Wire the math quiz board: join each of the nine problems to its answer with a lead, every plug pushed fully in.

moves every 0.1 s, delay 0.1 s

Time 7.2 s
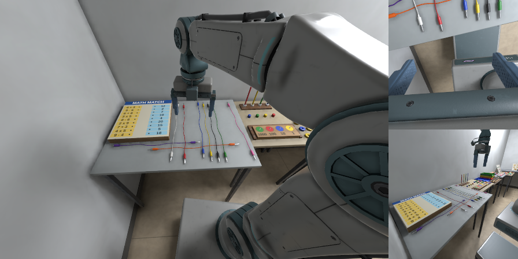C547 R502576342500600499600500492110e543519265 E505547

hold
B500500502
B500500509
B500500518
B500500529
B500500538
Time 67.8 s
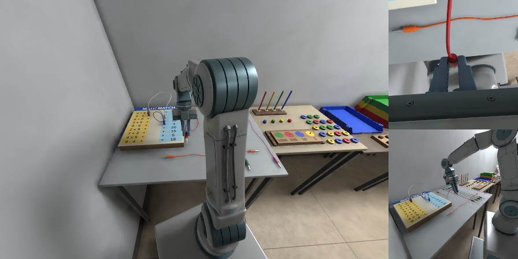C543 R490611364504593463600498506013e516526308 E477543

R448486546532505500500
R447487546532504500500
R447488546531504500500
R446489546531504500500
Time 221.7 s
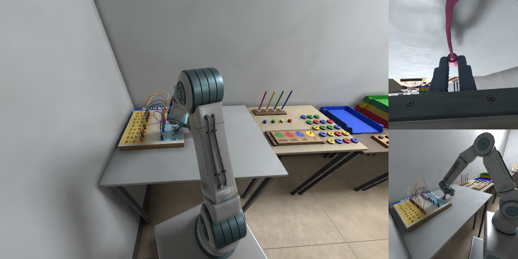C543 R516636400564570532457498590013e507536326 E477543

R482463490494505525500
R475472490492505529500
R471482490491505531500
R469491491490505531500
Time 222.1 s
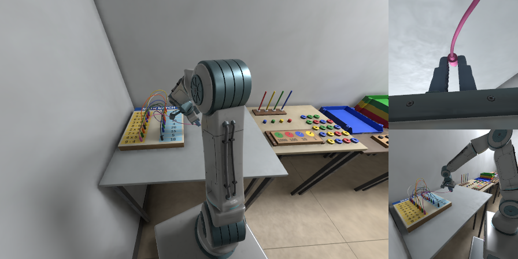C543 R507622396538590522465492593013e516528313 E477543

R468496491489505531500
R468499491489505531500
R468500491490506531500
R469502491490506531500
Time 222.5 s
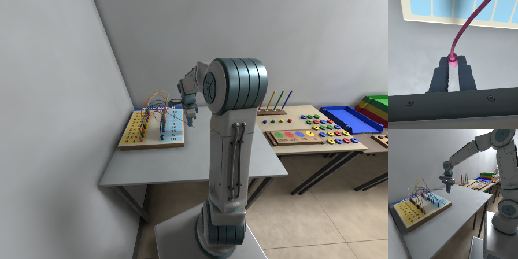C543 R494620392497600506475493597013e522527312 E477543

R470504491490506531500
R471505491491507531500
R469505491492507531500
R460505491494506526500
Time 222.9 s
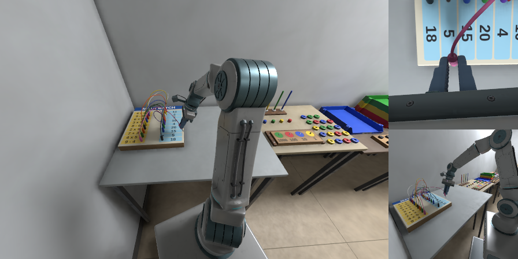C543 R482621388455589496486497599013e528528315 E477543

R451504491496504519500
R452503493498502510500
R461502495499501504500
R472501498
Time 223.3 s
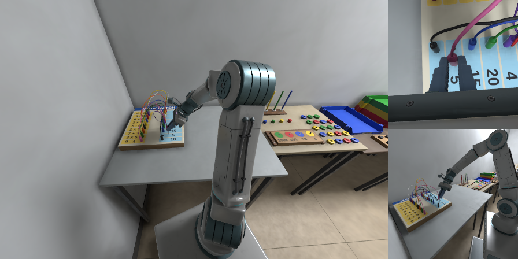C543 R464622385436576494491500600013e530530319 E477543

R480500498
R490500499
R498500500
hold
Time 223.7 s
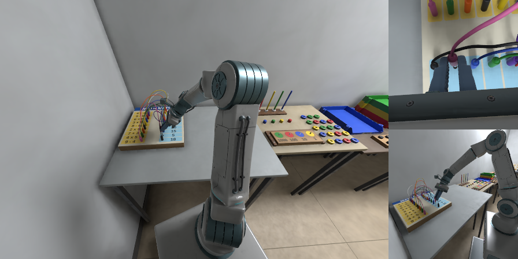C543 R456622384435576494491500600013e527531321 E477543

hold
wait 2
R500502500499500501500
R500505500
R500508500498500501500
